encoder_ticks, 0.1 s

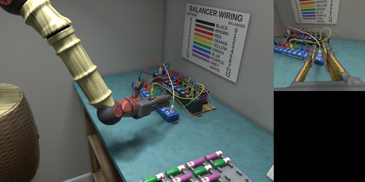R joints 35 7 87 57 116 63 26, 682 -187 124, 92 33 -22, 34 -94 0, 20. Torso joints 296. Base. Camera 239 -877 576, 38 80 -45, 90 -43 0
2448,2131,3038,2698,3366,2763,2341,20,296,0,0,2048

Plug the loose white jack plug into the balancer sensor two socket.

2425,1959,3045,2846,3390,2650,2364,59,296,0,0,2048
